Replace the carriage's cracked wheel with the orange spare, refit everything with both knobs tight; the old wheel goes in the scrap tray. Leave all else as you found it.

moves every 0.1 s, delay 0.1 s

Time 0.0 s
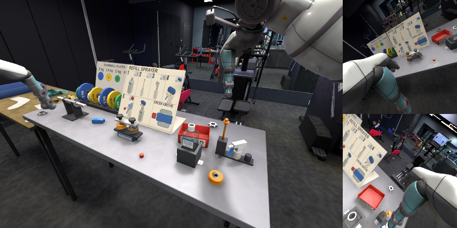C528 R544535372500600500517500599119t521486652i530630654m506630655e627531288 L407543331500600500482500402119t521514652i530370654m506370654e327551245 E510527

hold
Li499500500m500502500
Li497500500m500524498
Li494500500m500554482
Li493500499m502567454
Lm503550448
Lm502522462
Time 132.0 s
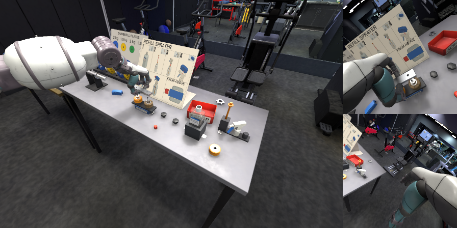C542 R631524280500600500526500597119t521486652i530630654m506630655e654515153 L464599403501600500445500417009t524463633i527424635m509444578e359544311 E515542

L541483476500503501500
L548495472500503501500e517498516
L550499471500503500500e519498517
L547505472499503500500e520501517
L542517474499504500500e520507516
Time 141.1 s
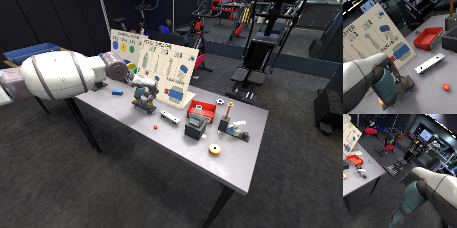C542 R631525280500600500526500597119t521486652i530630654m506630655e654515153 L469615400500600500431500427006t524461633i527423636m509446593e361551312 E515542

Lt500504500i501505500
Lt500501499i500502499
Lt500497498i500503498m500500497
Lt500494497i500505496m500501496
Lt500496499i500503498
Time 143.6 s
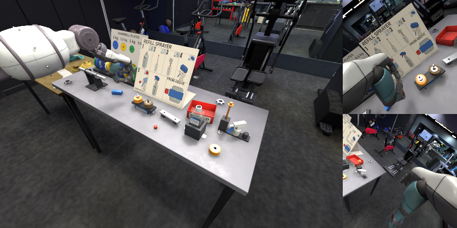C542 R631525280500600500526500597119t521486652i530630654m506630655e654515153 L436598421501600499436500423004t524460632i527427635m509444580e356546308 E515542

L485550510t501493498i501507497e501512500
L496556503501499501500e501516499
L501554500501499501500e502516500
L501547500e503514501
L500537500t500494498
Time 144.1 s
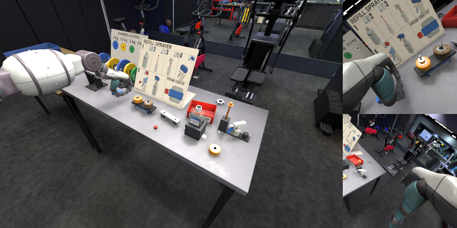C542 R631525280500600500526500597119t521486652i530630654m506630655e654515153 L432624423500600499438500422004t524460633i527427635m509445579e357553308 E515542

L500523500501499500500t500496499i501505498
L500511500t500497499i501504498
L500503499m500500501
hold
hold
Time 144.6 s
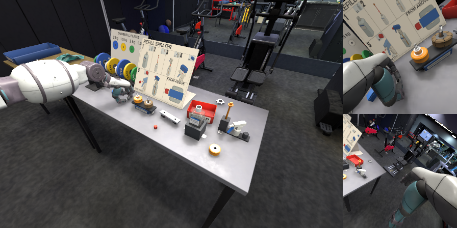C542 R631524280500600500526500597119t521486652i530630654m506630655e654515153 L432630423500600500439500421004t524460633i527427636m509445580e358555308 E515542

hold
L500503500
L501505500
L501506500
L500500500
hold
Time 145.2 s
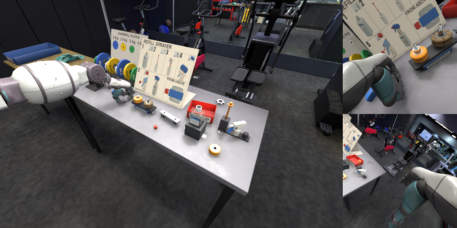C542 R631524280500600500526500597119t521486652i530630654m506630655e654515153 L433632423500600500439500421004t524461633i527427635m509445580e358556308 E515542

hold
Lm500500499
hold
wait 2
Lt500498499i500502499
Lt500501500i500500501
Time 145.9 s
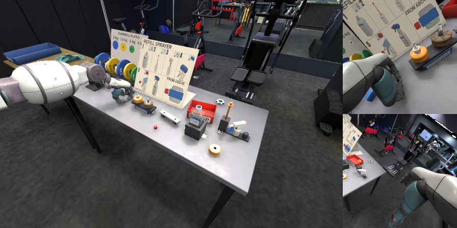C542 R631524280500600500526500597119t521486652i530630654m506630655e654515153 L432631423500600500439500421005t524461633i527427635m509445579e358555308 E515542

Li500499500
Lt500501500i500499500
Lt500501500i500498500
Lt500502500i500498500
Lt500506501i499493500m500500502
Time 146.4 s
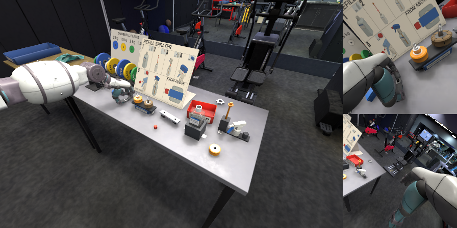C542 R631524280500600500526500597119t521486652i530630654m506630655e654515153 L432631423500600500439500421007t524462633i527425635m509445579e358555308 E515542

Lt500508500i498488499m500501507
Lt500510500i497484499m500502509
Lt500510502i498485499m500501509
Lt498510508i498490505m500500507
Lt497508509i498494507
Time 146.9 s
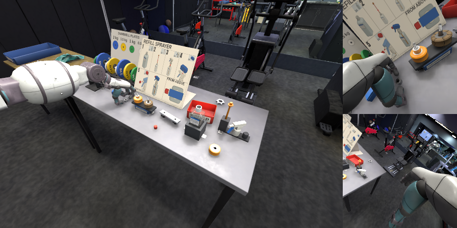C542 R631524280500600500526500597119t521486652i530630654m506630655e654515153 L432631423500600500439500421028t524475634i524407634m509446589e358555308 E515542

Lt499507507
Lt501509505i499499503m500500501
Li500500502
Lt501509503
L498502499t499509502
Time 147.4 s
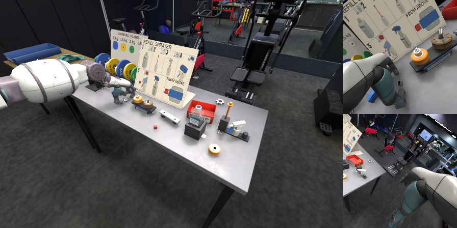C542 R631525280500600500526500597119t521486652i530630654m506630655e654515153 L433629424500600500439500421032t522477641i523404642m509446592e358555309 E515542

L498494499t498509502
L498479499t499508501
L500462500t500500499
L500451499t502496498
L501448499t502494498i500500499e497483499
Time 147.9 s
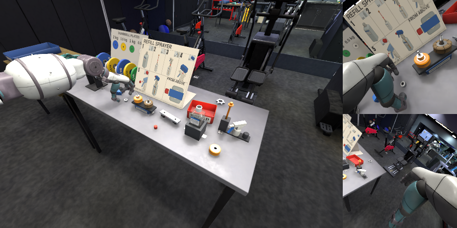C542 R631524280500600500526500597119t521486652i530630654m506630655e654515153 L433619423500600500439500421040t522485642i523403643m509446592e356551307 E515542

L504450497499501500500e498482500
L510452494499502500500e500483502
L521464487499505500500
L533477480500507500500
L540492474500508500500
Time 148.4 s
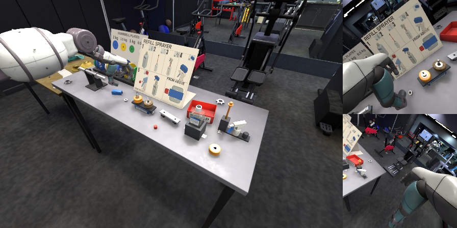C542 R631524280500600500526500597119t521486652i530630654m506630655e654515153 L439596419500600500435500424035t523480641i523404642m509446592e356545308 E515542

L543497472500509500500
L543500472499509500500e506499506
L543501472499509500500e508499508
L541504474500509500500e508501508
L538510476500509500500e508503508
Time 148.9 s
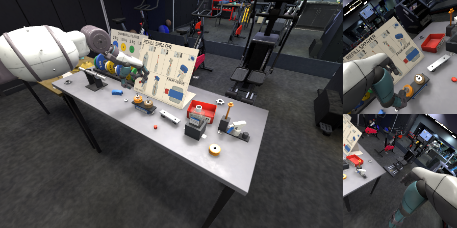C542 R631525280500600500526500597119t521486652i530630654m506630655e654515153 L461595405500600500424500435035t523480641i523404642m509446592e359545311 E515542

L527515483499506499500e506504506
L514518491499503499500e504507503
L504515498
hold
hold
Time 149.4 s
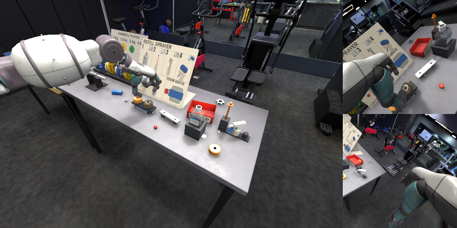C542 R631525280500600500526500597119t521486652i530630654m506630655e654515153 L470602399500600500419500441035t523480641i523404642m509446592e361547313 E515542

hold
hold
Lt500501501i500498502m500500502
Lt501508507i500490509m499498517
Lt501519512i503478513m498482542
